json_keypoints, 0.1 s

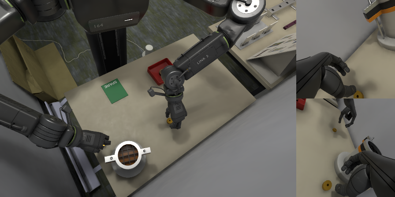R 493 -192 96, -2 2 -100, 47 88 1, 31, tips 13 18 104, 20 61 105, 6 61 106, -8 34 55, -18 32 50. L 515 95 88, 2 -3 -100, -100 -4 -2, 31, tips 13 -18 105, 20 -61 105, 6 -61 105, -8 -34 55, -17 -33 50. Base. Camera 640 -125 722, -35 24 -90, 38 92 10
{"right": {"points": [495.0, -194.4, 215.5, 480.6, -214.2, 95.3, 504.6, -169.4, 95.8], "thumb": [13.1, 17.5, 104.2], "index": [19.9, 60.7, 105.2], "middle": [5.6, 61.2, 105.7], "ring": [-8.5, 34.2, 55.1], "little": [-18.2, 32.4, 49.6]}, "left": {"points": [512.1, 98.6, 207.5, 489.7, 94.1, 87.0, 540.5, 96.4, 88.2], "thumb": [13.0, -17.6, 104.5], "index": [19.6, -60.9, 105.0], "middle": [5.5, -61.2, 105.5], "ring": [-8.0, -33.9, 55.4], "little": [-17.5, -32.9, 49.6]}, "base": [0.0, 0.0, 0.000]}

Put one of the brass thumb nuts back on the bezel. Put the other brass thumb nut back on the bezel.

{"right": {"points": [492.6, -190.7, 168.7, 486.3, -215.3, 48.7, 497.4, -165.7, 48.7], "thumb": [13.0, 17.7, 104.2], "middle": [5.6, 61.4, 105.7], "ring": [-8.5, 34.3, 54.5], "little": [-17.5, 32.1, 49.1]}, "left": {"points": [501.1, 116.7, 167.9, 476.7, 112.6, 47.7, 526.9, 120.6, 48.0], "thumb": [12.9, -17.7, 104.5], "index": [19.5, -60.9, 105.0], "middle": [5.5, -61.3, 105.5], "ring": [-8.0, -34.0, 55.4], "little": [-17.3, -32.9, 49.6]}}
